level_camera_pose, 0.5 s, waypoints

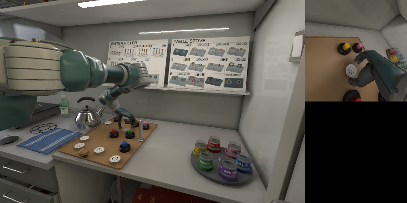R -164 402 864, 0 100 -1, 96 0 28, 58, tips 15 10 125, 24 83 126, 6 83 125, -10 40 66, -21 40 59. Base. Camera 1303, 0 27 96, 100 0 0
R459600466500600499596500528058t500500500i500500500m500500500r500500500l500500500 B500500500

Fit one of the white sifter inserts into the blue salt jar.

R459605467500600499596500528044t500507500i500492500m500491500
